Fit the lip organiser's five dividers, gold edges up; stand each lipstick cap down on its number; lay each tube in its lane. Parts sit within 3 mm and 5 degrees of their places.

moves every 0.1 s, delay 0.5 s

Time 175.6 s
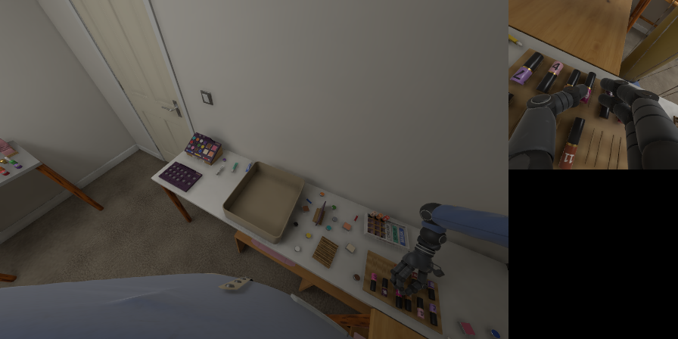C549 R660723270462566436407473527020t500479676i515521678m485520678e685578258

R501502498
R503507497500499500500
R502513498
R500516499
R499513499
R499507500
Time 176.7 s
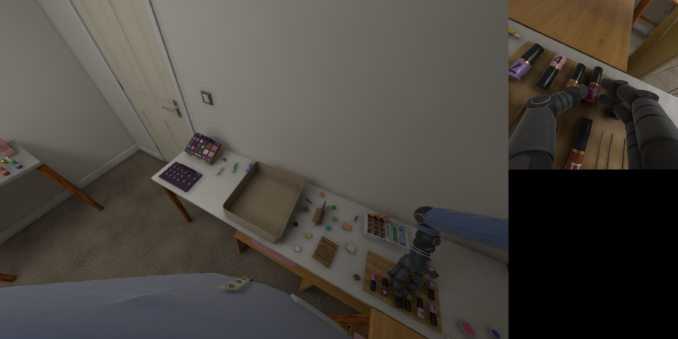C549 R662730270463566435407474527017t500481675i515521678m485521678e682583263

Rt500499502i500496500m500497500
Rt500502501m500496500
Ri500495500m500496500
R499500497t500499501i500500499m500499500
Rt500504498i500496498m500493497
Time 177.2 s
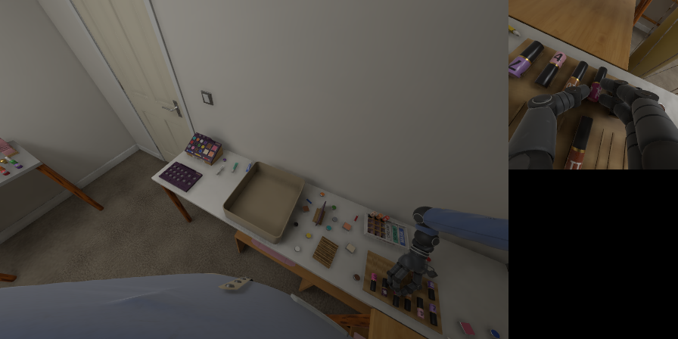C549 R662731270463566435407475526016t500482675i515521678m485521678e682584263

Rt500511495i500491496m500487495
Rt500516492i500487495m500483493
hold
Rt500513494i500494498m500482493
Rm500481493
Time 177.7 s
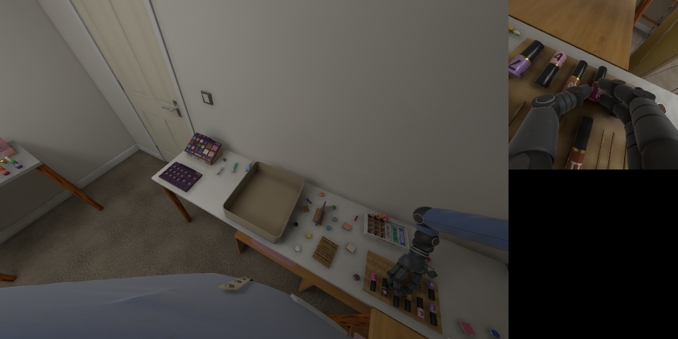C549 R662731270463566435407474526011t500485676i515516678m485521679e682584263

Rt500512495
Rm500480493
hold
R499497499
R499495499
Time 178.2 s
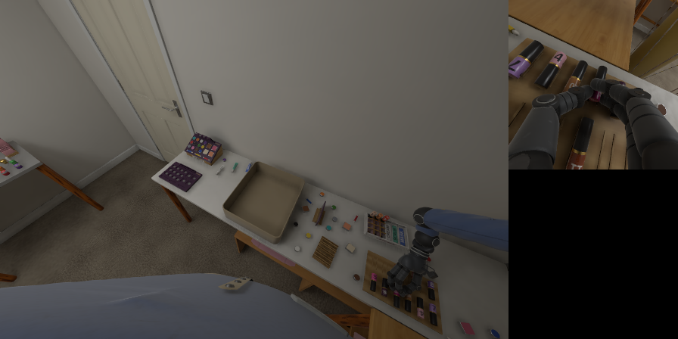C549 R662731270463566435407474527002t500488674i515504673m485521678e682584263

R499489499
R498482500
R498476504502500498500
R500473511505500495500
R502474520509501489500
R504477529513502485500e512472477
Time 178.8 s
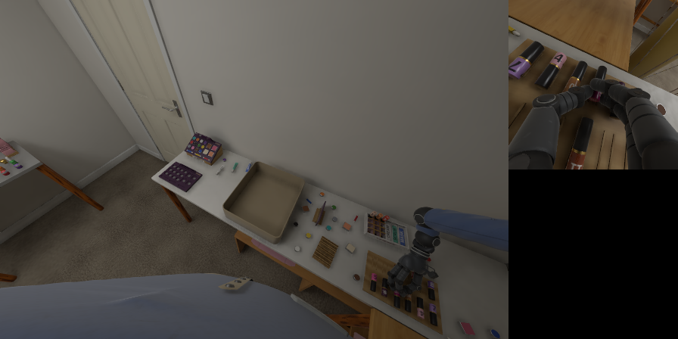C549 R662731270463566435407474527002t500488674i515504673m485521678e682584263

R504479535515502483500e510473477
R504481537517503483500e509478477
R504484538518503483500i500499500m500479492
R505486536518503483500
R504488535518503483500
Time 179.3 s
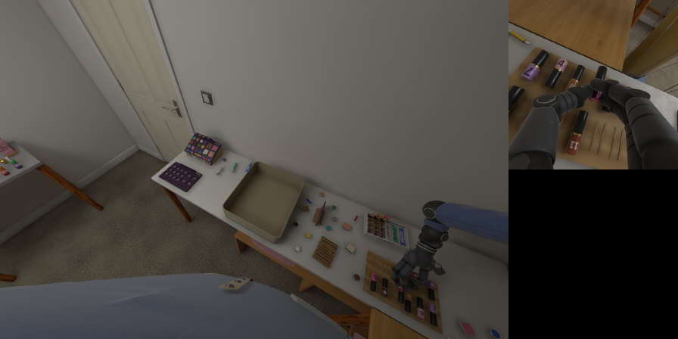C549 R663720274469573440405480525002t500488674i515504673m485521678e687574254

R504490535519503484500
R504491536520503484500
R505492535520504485500e501497490
R504494536521504485500
R504495536521503485500
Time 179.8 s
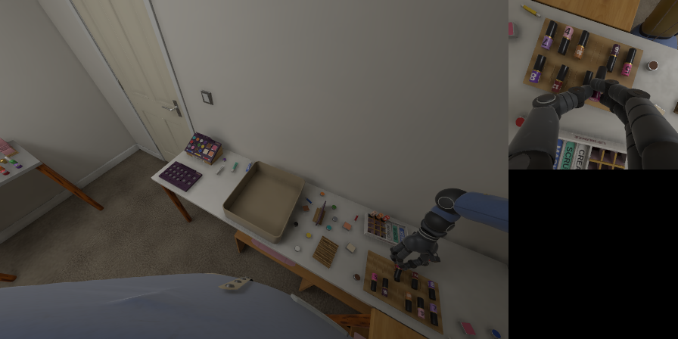C549 R667711294493594466404502527001t500488674i515504673m485521678e691561242

R504497535521503486500
R505497534521502486500
R506498534522502487500
R504499533522502488500e499511496
R504500528519502490500
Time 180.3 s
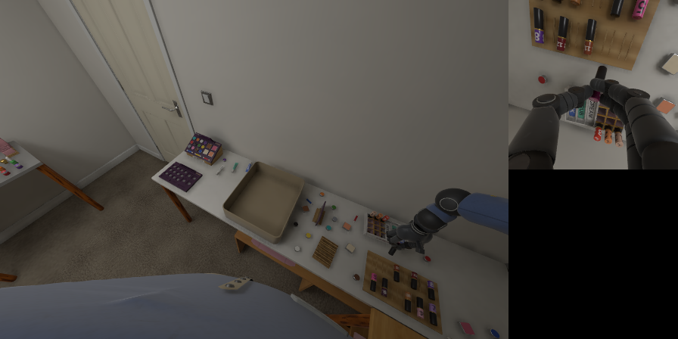C549 R670709314519598498409518537001t500488674i515504673m485521678e692560237

R503502521515501491500
R502503512510500494500t500512495m500478491
R500504506506500497500
R499504502
R498505500
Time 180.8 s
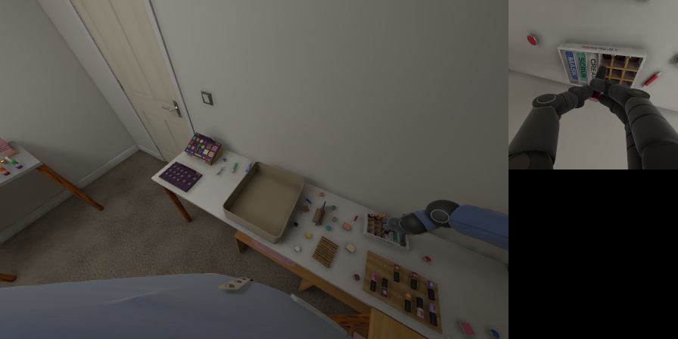C549 R674707334542586531416523549001t500488674i515504673m485521678e692565235

hold
R499501499
hold
hold
hold
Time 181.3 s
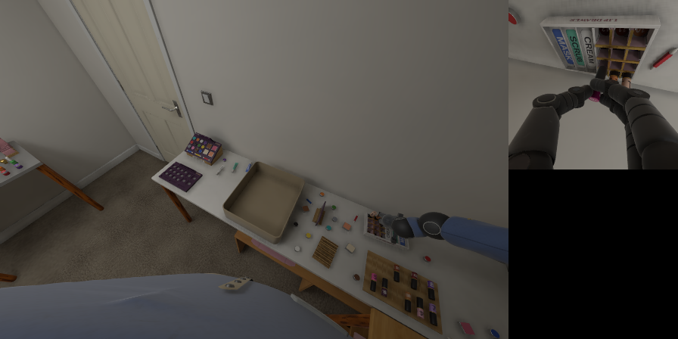C549 R676709341550576542419522555001t500488675i515504673m485521678e692568236

Rt500511496i500499500
hold
hold
hold
R499499499500499497500t500509497i500501501m500482493
R500501499499499496500t500508497i500502501e499508500
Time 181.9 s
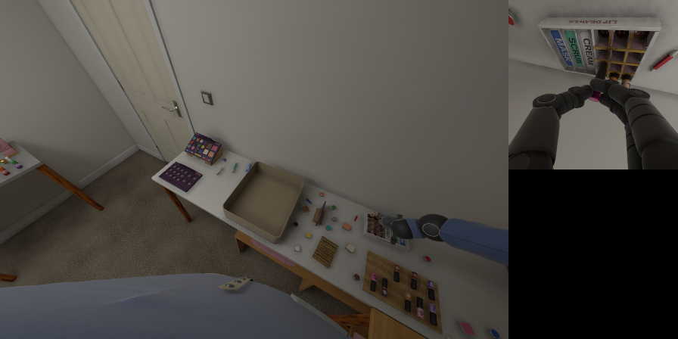C549 R676710341549576543419522554001t500488675i515504673m485521678e692569236

R499506499499499497500t500507497i500503501m500483494
R500510499t500506498i500503501m500485494e498513498
R499515499t500504499i500503502m500486495e498512501
R499518498i500503501e497511506
R498514499t500505498m500486495
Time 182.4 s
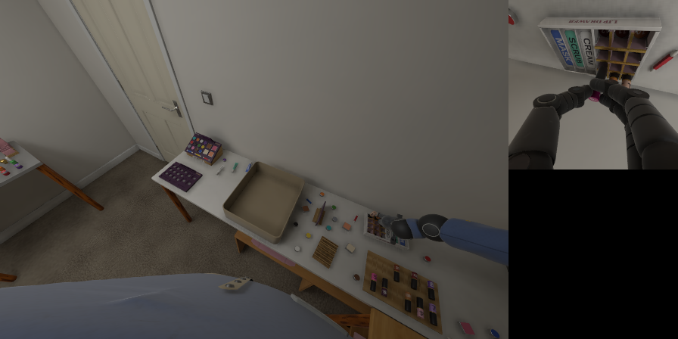C549 R676710341550575543419523554002t500488676i515503673m485520678e691569236

R499508500i500502501m500488496
R498504500t500505498i500502501m500490497
R498502499
Rt500505498
Ri500501500
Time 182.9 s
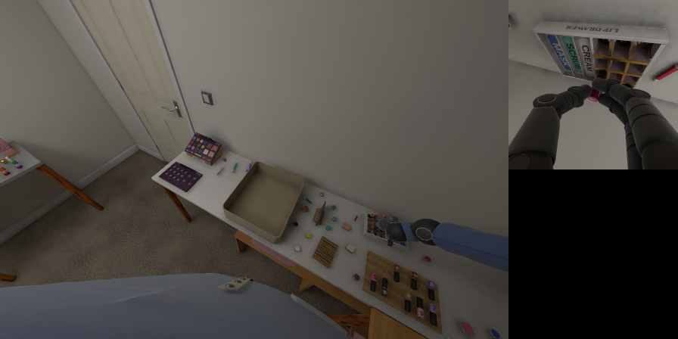C549 R676717341552574542419526553005t500486677i515507675m485519678e690575238

Rt500504498m500491497
hold
Rm500493497
Rt500502500m500498499
Rt500499500m500501500
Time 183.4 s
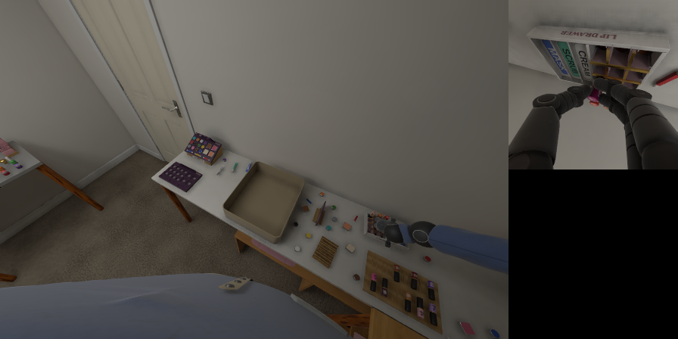C549 R676720341552574543419526553007t500485677i515510676m485519678e690576239

R499499500t500498500i500502500m500502500
Rt500497500i500504500m500503500
Rt500496500i500505500m500504500
Rt500495500i500505500
Ri500505501m500499500
Ri500505502m500497500
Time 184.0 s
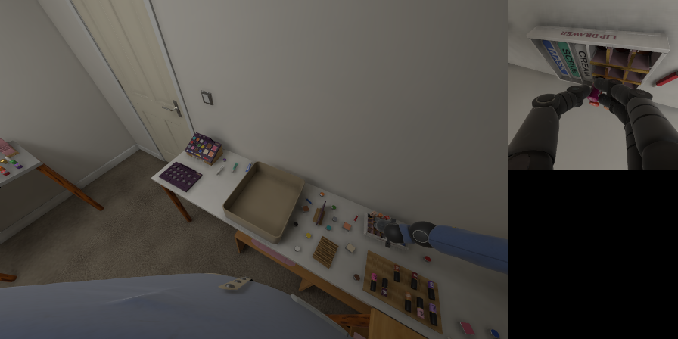C549 R676720341552574543419526553009t500484677i515510676m485520678e690576239

hold
R499498499
R499493499
R499488499i500501500
R498483500
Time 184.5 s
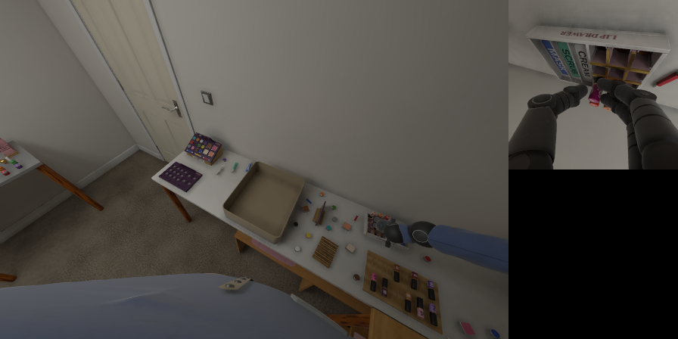C549 R676720341552574543419526553019t500478677i515516676m485524678e690576239

R498480500
R499485500
R499491500
hold
R499498500
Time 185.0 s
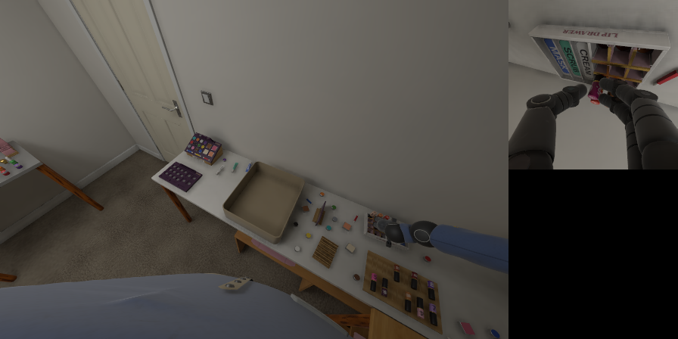C549 R676718340552574543419526553020t500478677i515520678m485521678e690575238

hold
hold
hold
R504487502
R509477505e502489494
